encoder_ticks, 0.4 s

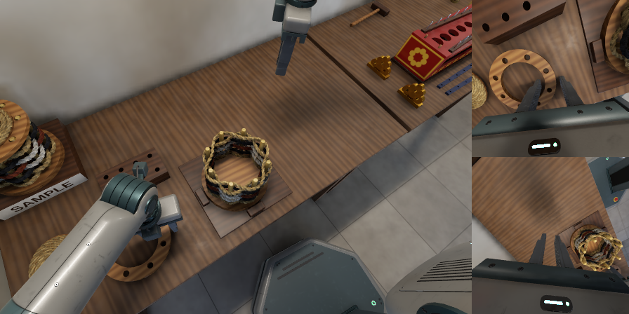R joints 106 10 -95 78 -75 91 13, 644 20 248, 0 0 -100, -82 58 0, 22. L joints 103 76 -121 122 83 -73 39, 451 441 31, 0 0 -100, -13 -99 0, 50. Torso joints 665. Base. Camera 267 362 701, 39 -24 -89, -45 -89 5
3250,2161,970,2938,1197,3083,2196,22,3223,2911,672,3438,2988,1216,2492,50,665,0,0,2048

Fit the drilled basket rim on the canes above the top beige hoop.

3250,2162,970,2940,1197,3083,2197,22,3200,2905,667,3431,2969,1239,2497,50,665,0,0,2048
